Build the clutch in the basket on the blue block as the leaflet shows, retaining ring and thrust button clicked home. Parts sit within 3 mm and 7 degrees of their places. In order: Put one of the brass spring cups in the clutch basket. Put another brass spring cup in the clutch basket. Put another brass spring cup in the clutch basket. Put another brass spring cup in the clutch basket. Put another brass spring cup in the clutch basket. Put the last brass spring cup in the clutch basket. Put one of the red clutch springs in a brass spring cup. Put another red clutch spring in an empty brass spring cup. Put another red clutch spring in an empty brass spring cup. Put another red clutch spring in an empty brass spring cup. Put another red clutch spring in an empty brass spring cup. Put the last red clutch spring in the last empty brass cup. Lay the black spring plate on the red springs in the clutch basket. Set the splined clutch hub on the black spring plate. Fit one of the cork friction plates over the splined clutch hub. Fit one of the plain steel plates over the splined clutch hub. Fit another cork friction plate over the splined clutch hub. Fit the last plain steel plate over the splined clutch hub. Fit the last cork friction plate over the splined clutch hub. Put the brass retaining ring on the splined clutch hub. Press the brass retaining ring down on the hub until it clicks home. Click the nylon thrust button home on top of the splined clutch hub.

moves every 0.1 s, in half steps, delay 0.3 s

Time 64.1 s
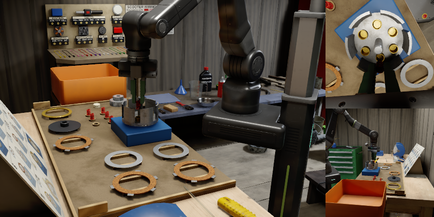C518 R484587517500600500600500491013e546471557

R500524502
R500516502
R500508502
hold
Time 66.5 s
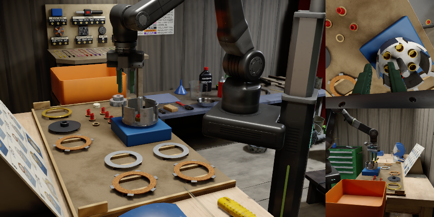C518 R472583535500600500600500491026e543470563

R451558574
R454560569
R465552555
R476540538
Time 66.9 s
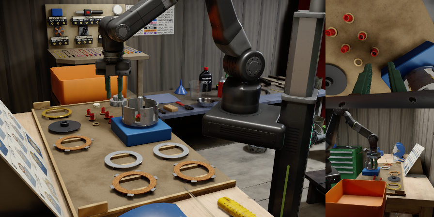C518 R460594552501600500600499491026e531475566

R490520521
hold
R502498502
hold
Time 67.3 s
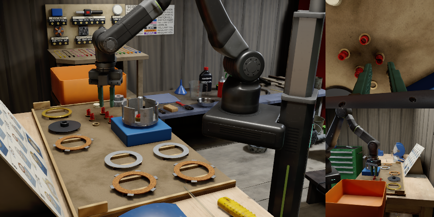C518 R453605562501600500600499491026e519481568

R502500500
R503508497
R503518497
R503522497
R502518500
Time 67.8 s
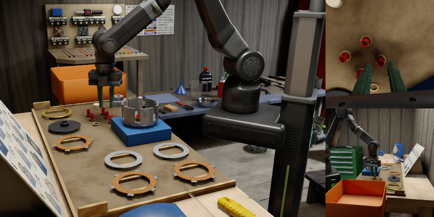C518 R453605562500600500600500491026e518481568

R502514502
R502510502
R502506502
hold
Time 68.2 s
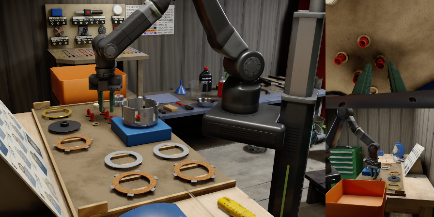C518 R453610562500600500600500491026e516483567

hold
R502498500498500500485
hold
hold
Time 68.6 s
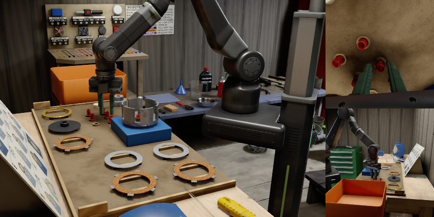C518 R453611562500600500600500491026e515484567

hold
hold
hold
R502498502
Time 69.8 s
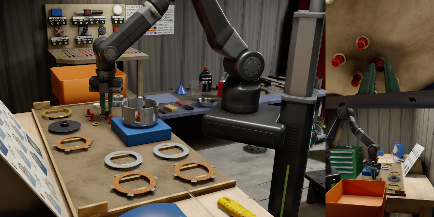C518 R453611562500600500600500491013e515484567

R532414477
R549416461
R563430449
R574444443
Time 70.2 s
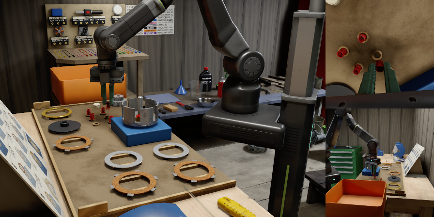C518 R455600560500600499600500491013e521479568

R579456438
R582468437
R579478438
R567488449
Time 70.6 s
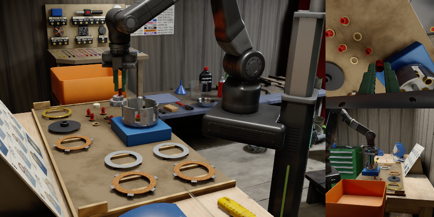C518 R469585549500600500600500491013e538471569

R549498463
R526502480
hold
hold
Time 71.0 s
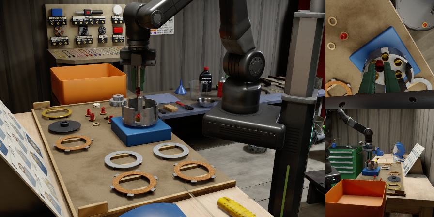C518 R484581536500600500600500491013e550467568

hold
hold
hold
hold
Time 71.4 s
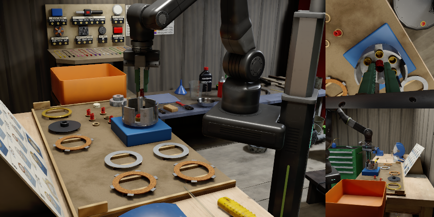C518 R486582535500600500600500491013e552466567

hold
R500498502
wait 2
R500500502
R500510502
R500528502
R500542502
R500546502
R502542502
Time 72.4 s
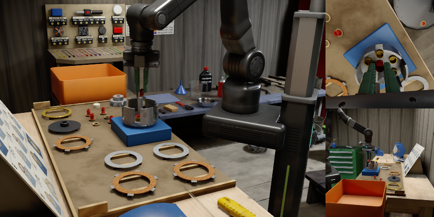C518 R486583535500600500600500491013e551467567

R502534502
R502526502
R501520504
R500512502
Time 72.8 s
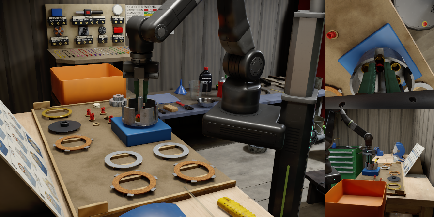C518 R485592535500600500600500491013e546469563

hold
R502500502
hold
hold
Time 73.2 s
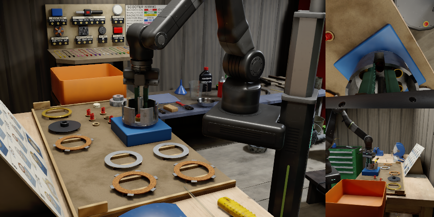C518 R485597535500600500600500491013e543470561

R500500502500500500505
hold
hold
hold
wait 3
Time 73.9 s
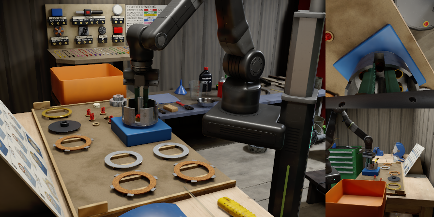C518 R485597535500600500600500491015e543471561

hold
R502476502
R500452502500500500508
R497438503500504502500
R490442508500512500500
R469458519500522500500
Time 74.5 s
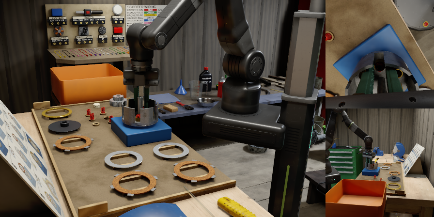C518 R486595535500600500600500491018e544470562

R448482532500528500500
R435508539500534500500
R433526541500536500500
R439542540500536500500
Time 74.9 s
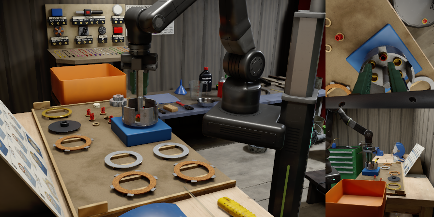C518 R482584537500600500598500482026e548467567

R445554537500536500500
R452562531500536502500
R460564525500536502500
R471554519500530500500
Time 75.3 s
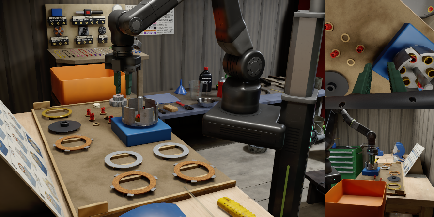C518 R468589545500600500591500458026e537472566

R482542512500520500500
R493522508500510502500
R499506504500504502500
R502498502
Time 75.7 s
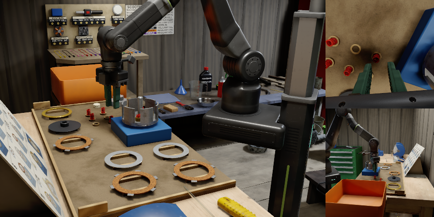C518 R459602550501600500577499436026e524479563

hold
hold
hold
R504498501
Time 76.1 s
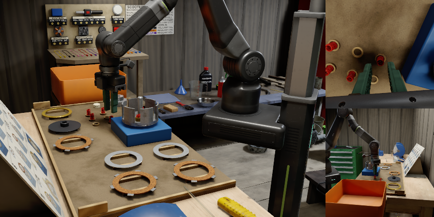C518 R458605551500600500574500432026e522480563

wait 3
R502508502
R505518503
R505522503
R502520502
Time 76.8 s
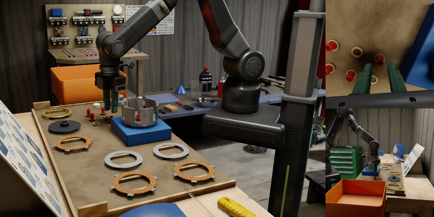C518 R458605551500600500574500433026e522480563

R502516502
R502510502
R502504502
hold
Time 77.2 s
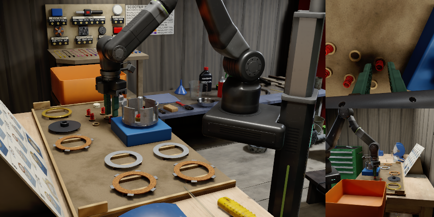C518 R459609551500600500574500433026e520482562

R502500502500500500485
hold
hold
hold
R502498500
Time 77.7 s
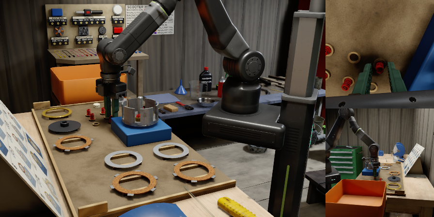C518 R459611551500600500574500433026e519483562

hold
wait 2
R502478502
R502454500500502500500
R507428494498510500500
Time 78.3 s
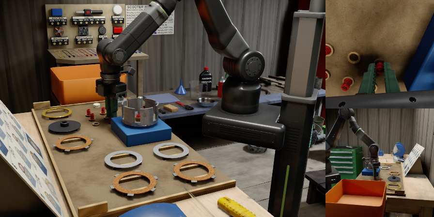C518 R459611551500600500574500433013e519483561

R513414485500518500500
R522412471500522500500
R531420454500524500500
R542436440500524500500
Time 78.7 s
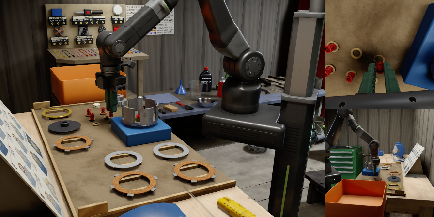C518 R459603550500600500572500430013e524479564

R548452428500524500500
R553470423500522500500
R551482425500522500500
R542494440498518498500
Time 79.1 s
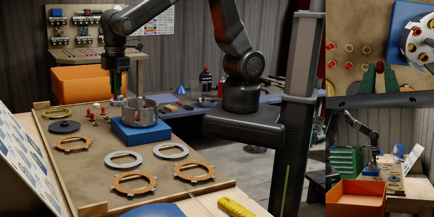C518 R465586541500600500559500419013e536472564

R529500457498512498500
R516502478
R507500492500502500500
R502500502
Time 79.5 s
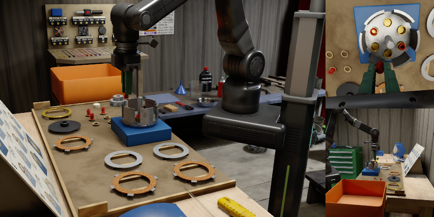C518 R475581525499600500545501411013e544471561

hold
hold
hold
hold
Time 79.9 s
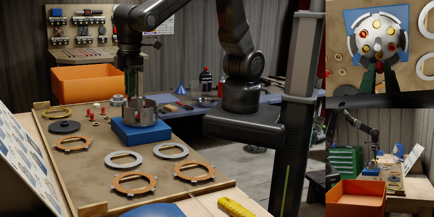C518 R477582522500600500542500409013e544471559

R498500502
hold
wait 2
R502518502
R502538502
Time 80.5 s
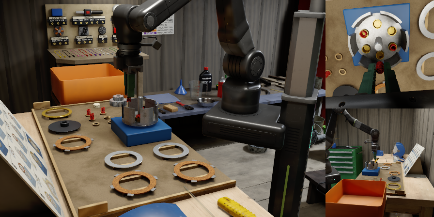C518 R477582522500600500542500409013e544471559

R502546502
R502542502
R502538502
R500532502
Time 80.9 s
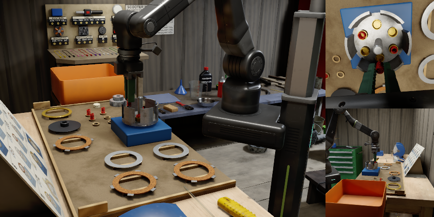C518 R477587522500600500542500409013e542472558

R500524502
R500516502
R502508502
hold
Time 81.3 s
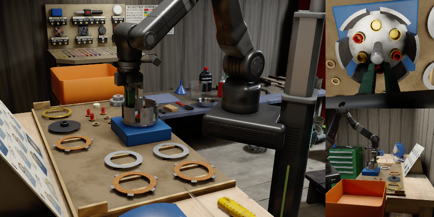C518 R477596522500600500542500409013e539475554

hold
R500498502
R500498502500500500505
hold
hold
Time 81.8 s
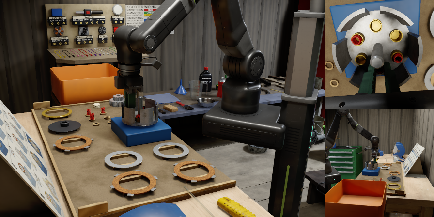C518 R477597522500600500542500409013e538475554

hold
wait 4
R502476502
R500452502500500500508
R499438506
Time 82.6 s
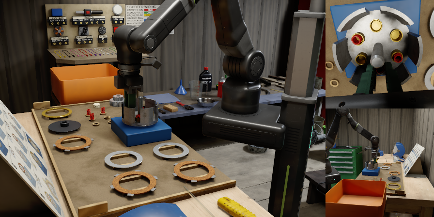C518 R477597522500600500542500409018e538475554

R495442513
R481462535
R468488560
R456510579
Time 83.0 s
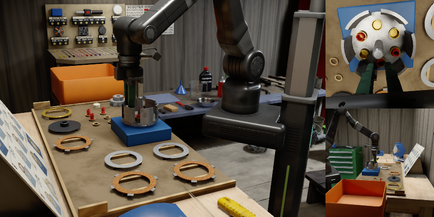C518 R477589523500600500542500409018e541473557

R450526589
R448536591
R450540591
R452542588
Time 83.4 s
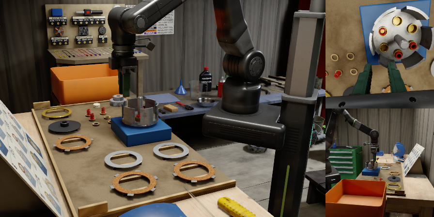C518 R470585534500600500542500409026e540472562

R452544588
R451546586
R454544582
R464536569
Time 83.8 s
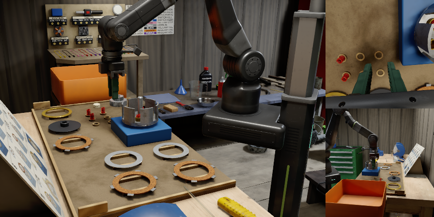C518 R459594553500600500542500409026e529475567

R474526551
R489514527
R498502509
hold
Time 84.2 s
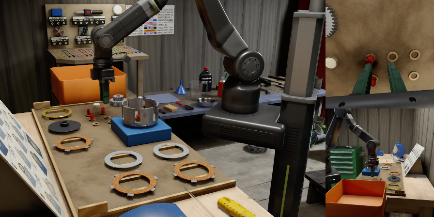C518 R449603570500600500542500409026e517481572

hold
hold
hold
R504498499
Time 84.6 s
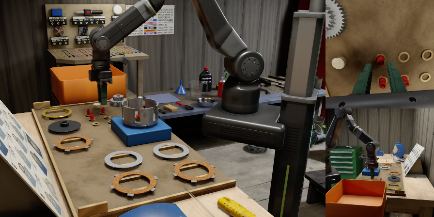C518 R447605574500600500542500409026e515483574

hold
hold
R504498501
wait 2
R502508502
R502518502
R502522502
